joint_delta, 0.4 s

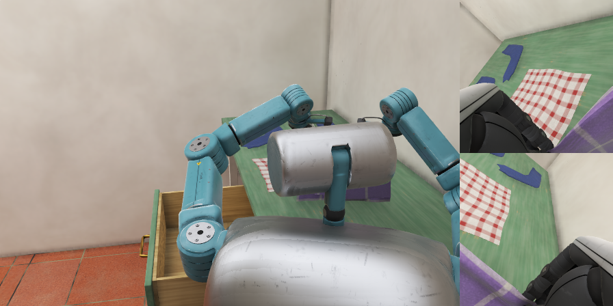R joints 109 13 -45 77 43 -107 41, 692 -109 970, 0 0 -100, 100 0 0, 0, tips 15 35 124, 20 49 125, 4 47 125. L joints 126 23 -75 78 69 -91 52, 688 112 971, 0 0 -100, -100 1 0, 0, tips 15 -36 125, 21 -49 125, 4 -48 125. Torso joints 82. Base. Camera -477 -27 1451, 88 29 -37, 29 -95 -4

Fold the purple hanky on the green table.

R480592413678592501637500t501508498i500496498m500497498 L465566495678491480606500t501488497i499506498m500502499 B500500500
